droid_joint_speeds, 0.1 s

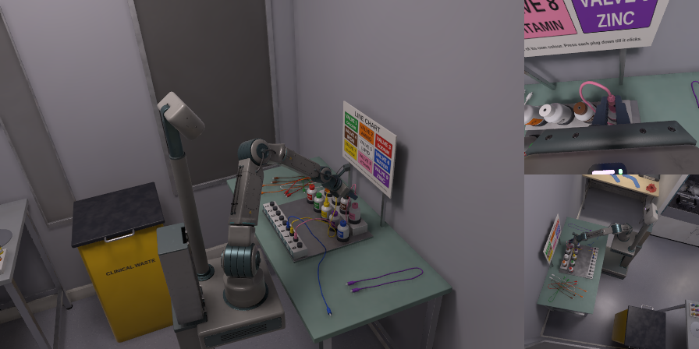R joints -67 43 -41 101 12 6 27, 629 336 195, 70 8 -71, 11 -99 0, 12. Torso joints 583. Base. Camera -50 -1080 1295, 16 83 -53, 97 -24 -9

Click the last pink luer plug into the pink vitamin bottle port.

[0.00, 0.00, 0.00, 0.00, 0.00, 0.00, 0.00, 1.00, 0.000, 0.000, 0.000, 0.00]
